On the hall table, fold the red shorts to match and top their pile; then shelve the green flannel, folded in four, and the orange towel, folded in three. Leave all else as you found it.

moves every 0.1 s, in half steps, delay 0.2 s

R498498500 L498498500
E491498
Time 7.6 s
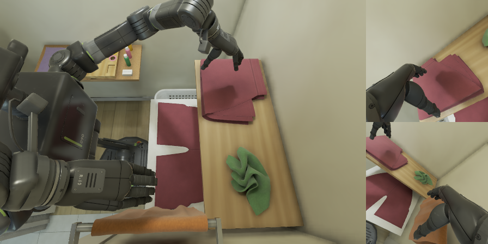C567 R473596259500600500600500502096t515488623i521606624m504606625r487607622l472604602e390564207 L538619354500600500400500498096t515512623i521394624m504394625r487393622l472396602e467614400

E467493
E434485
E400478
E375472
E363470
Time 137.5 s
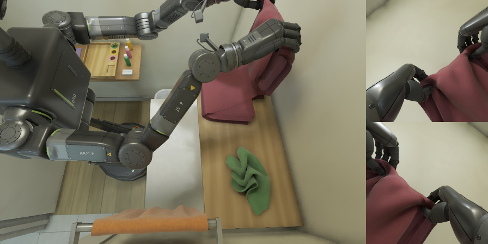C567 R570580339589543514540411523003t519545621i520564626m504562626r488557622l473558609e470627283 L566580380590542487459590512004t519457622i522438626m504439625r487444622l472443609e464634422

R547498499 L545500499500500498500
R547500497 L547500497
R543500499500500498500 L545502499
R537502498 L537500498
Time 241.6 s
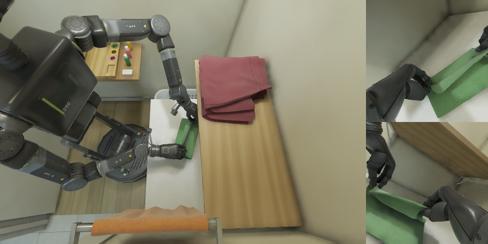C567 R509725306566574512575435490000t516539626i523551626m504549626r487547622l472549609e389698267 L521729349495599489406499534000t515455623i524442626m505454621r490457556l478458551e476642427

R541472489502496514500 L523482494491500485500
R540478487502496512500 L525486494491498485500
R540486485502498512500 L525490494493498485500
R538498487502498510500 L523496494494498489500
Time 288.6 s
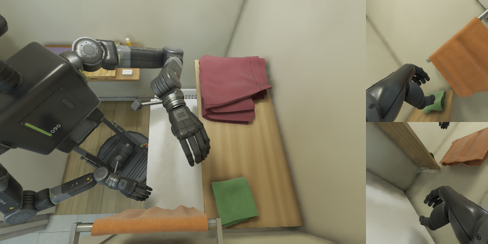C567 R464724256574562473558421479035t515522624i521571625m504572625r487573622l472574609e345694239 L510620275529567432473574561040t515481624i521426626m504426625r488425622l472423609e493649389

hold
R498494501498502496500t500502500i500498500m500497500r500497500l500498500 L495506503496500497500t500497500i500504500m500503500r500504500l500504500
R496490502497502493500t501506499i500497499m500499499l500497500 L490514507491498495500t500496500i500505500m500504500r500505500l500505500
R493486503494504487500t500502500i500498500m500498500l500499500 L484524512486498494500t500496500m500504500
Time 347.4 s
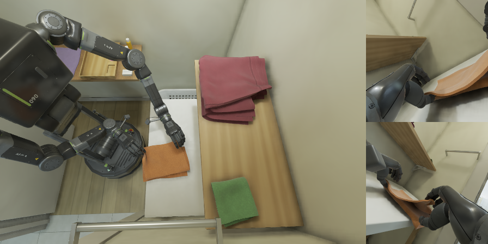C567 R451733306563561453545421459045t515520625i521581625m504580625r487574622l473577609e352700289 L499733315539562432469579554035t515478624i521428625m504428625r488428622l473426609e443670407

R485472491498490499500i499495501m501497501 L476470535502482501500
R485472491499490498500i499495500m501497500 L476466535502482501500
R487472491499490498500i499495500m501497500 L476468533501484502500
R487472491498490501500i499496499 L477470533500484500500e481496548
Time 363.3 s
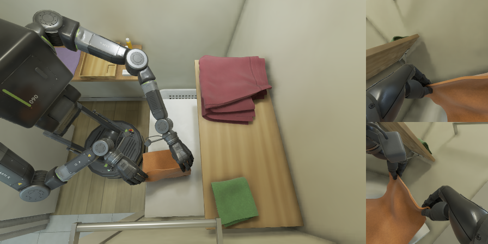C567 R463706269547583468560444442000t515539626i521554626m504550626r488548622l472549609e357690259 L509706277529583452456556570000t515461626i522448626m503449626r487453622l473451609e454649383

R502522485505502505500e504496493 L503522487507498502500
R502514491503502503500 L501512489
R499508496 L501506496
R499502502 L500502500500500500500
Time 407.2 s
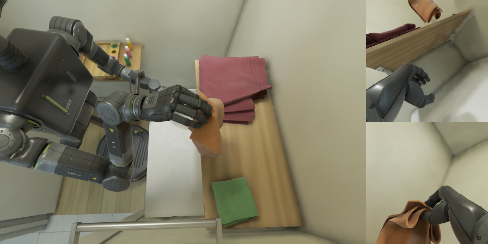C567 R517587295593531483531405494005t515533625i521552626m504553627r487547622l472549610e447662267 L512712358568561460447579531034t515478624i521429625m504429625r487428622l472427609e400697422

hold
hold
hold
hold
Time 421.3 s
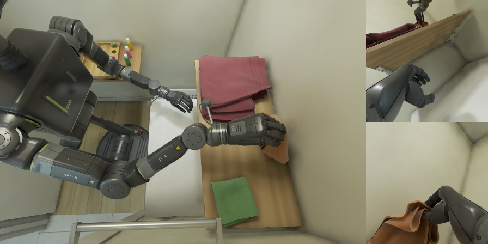C567 R568608292594533497533406499005t515533625i521552626m504553627r487547622l472549610e452650262 L512712358568561460447579531034t515478624i521429625m504429625r487428622l472427609e400697422

R472516498500500504500
R472518500
R472516498
R472520498500500502500
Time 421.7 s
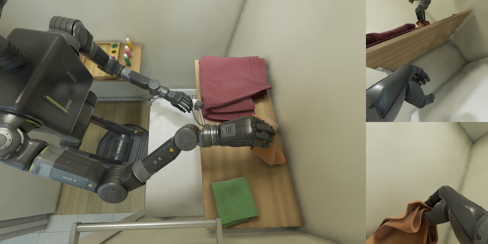C567 R562612291594535497535406499005t515533625i521552626m504553627r487547622l472549610e448655258 L512712358568561460447579531034t515478624i521429625m504429625r487428622l472427609e400697422

R472518498
R476516498500500502500
R480512498500500502500
R484510498
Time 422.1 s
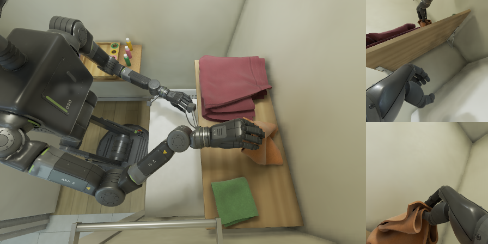C567 R558616291593536497536407499005t515533625i521552626m504553627r487547622l472549610e446659256 L512712358568561460447579531034t515478624i521429625m504429625r487428622l472427609e400697422

R486508500500500502500
hold
hold
hold
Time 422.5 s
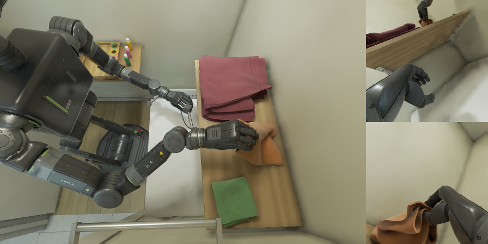C567 R555618291593537497537407499005t515533625i521552626m504553627r487547622l472549610e444661255 L512712358568561460447579531034t515478624i521429625m504429625r487428622l472427609e400697422

hold
hold
hold
R496496498
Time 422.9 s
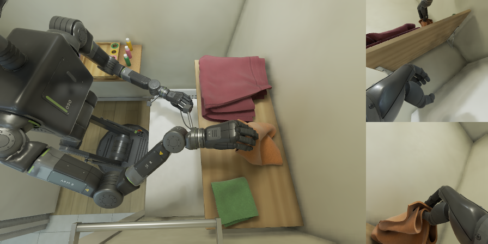C567 R555618291593537497537407499005t515533625i521552626m504553627r487547622l472549610e444661254 L512712358568561460447579531034t515478624i521429625m504429625r487428622l472427609e400697422

hold
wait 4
Re498516520
Re496530540
Re496534550
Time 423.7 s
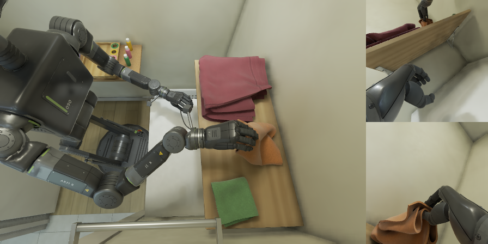C567 R555618291593537497537407499005t515533625i521552626m504553627r487547622l472549610e443661254 L512712358568561460447579531034t515478624i521429625m504429625r487428622l472427609e400697422

Re496530552
Re496524544
hold
hold
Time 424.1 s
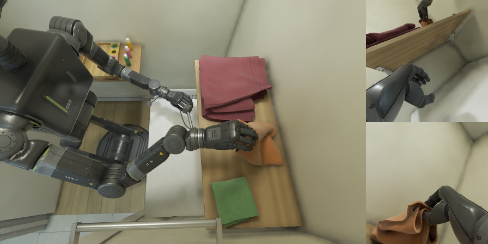C567 R555618291593538497538407499005t515533625i521552626m504553627r487547622l472549610e443668265 L512712358568561460447579531034t515478624i521429625m504429625r487428622l472427609e400697422

hold
hold
R496490500500500502500
R494480500500500504500e508482484
R494468500500500506500e514466468
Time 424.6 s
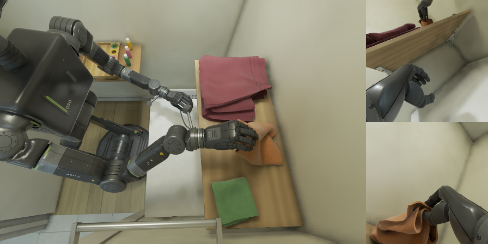C567 R555618291593537497537407499005t515533625i521552626m504553627r487547622l472549610e443668266 L512712358568561460447579531034t515478624i521429625m504429625r487428622l472427609e400697422

R492460500500500508500e518454460
R490450498500500510500e520444458
R486446498500500512500e520444466
R482446500500500512500
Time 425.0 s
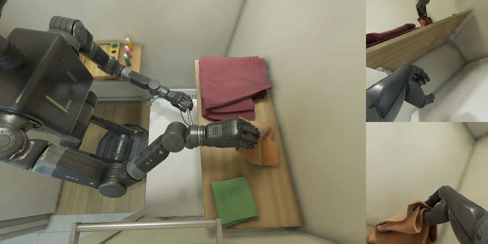C567 R554613291591541497541409499005t515533625i521552626m504553626r487547622l472549610e445663261 L512713358568561460447579531034t515478624i521429625m504429625r487428622l472427609e400697422

R480452502500498512500
R480456500500498512500
R480462498500500512500
R478470498500500512500
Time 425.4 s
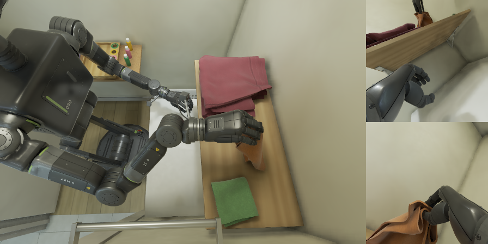C567 R551603291587549498549413499005t515533625i521552626m504553626r487547622l472549610e450650256 L512713358568561460447579531034t515478624i521429625m504429625r487428622l472427609e400697422

R476478498500500512500
R474484498500500512500
R472486498500500510500
R468488498500500510500
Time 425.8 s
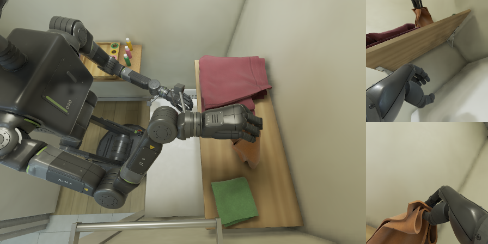C567 R547598291583556498556417499005t515533625i521552626m504553626r487547622l472549610e451646255 L512712358568561460447579531034t515478624i521429625m504429625r487428622l472427609e400697422

R464490498500500510500
R460490498500500510500
R458490498500500510500
R456490498500500510500
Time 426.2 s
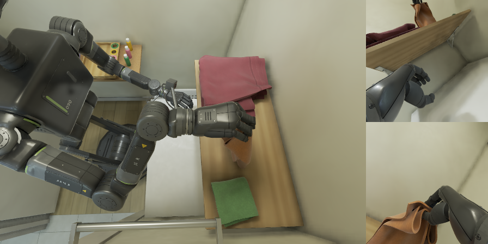C567 R541597291578562498562421499005t515533625i521552626m504552626r487547622l472549610e451644253 L512712358568561460447579531034t515478624i521429625m504429625r487428622l472427609e400697422

R454490498500500510500
R452492498500500510500
R448494498500500510500e498488488
R446494498500500510500e496488482
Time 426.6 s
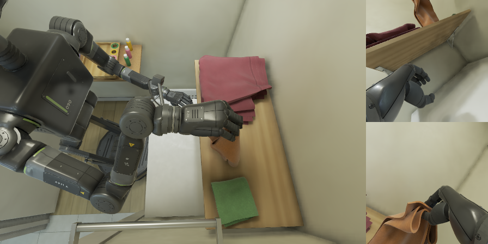C567 R532595291574567498567426499005t515533626i521552626m504552626r487547622l472549610e451642251 L512712358568561460447579531034t515478624i521429625m504429625r487428622l472427609e400697422

R446494498500500510500
R450494498500500508500
R456496498500500508500
R466498498500500506500
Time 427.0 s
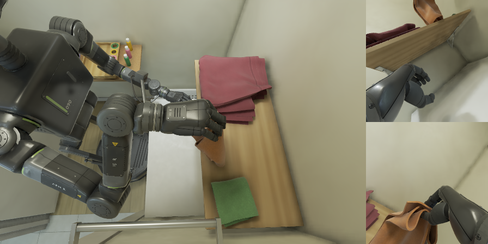C567 R522595291570572498572430498005t515533626i521552626m504552626r487547622l472549610e450640249 L512713358568561460447579531034t515478624i521429625m504429625r487428622l472427609e400697422

R474498498500500504500
R484498500
R492498500500500502500
R498496500
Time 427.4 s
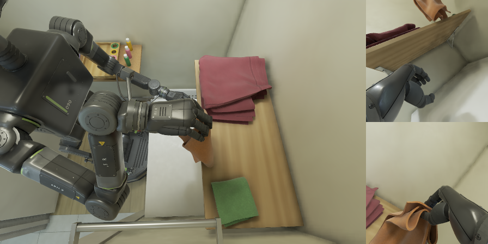C567 R516595290568574498574432498005t515532626i521552626m504552626r487547622l472549610e450640248 L512712358568561460447579531034t515478624i521429625m504429625r487428622l472427609e400697422

hold
hold
hold
hold
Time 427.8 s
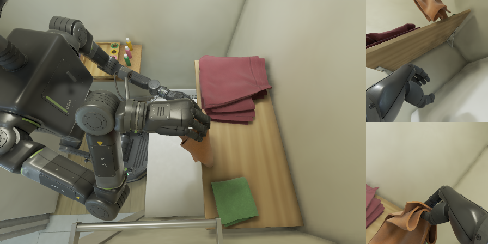C567 R515595290567574498574433498005t515532626i521552626m504552626r487547622l472549610e450639248 L512712358568561460447579531034t515478624i521429625m504429625r487428622l472427609e400697422

hold
hold
hold
hold
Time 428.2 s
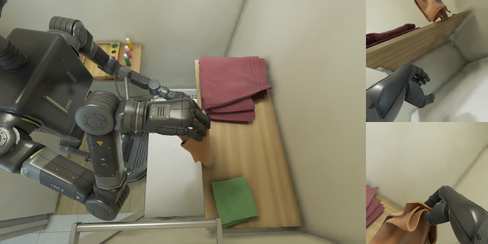C567 R515595290567574498574433498005t515532626i521552626m504552626r487547622l472549610e450639248 L512712358568561460447579531034t515478624i521429625m504429625r487428622l472427609e400697422

hold
hold
hold
hold
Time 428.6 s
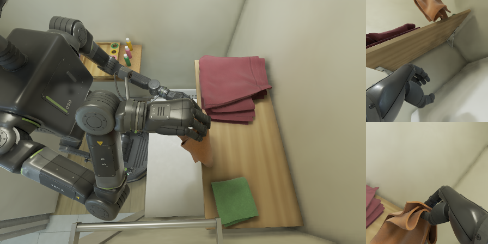C567 R515595290567574498574433498005t515532626i521552626m504552626r487547622l472549610e450639248 L512712358568561460447579531034t515478624i521429625m504429625r487428622l472427609e400697422

hold
hold
hold
hold
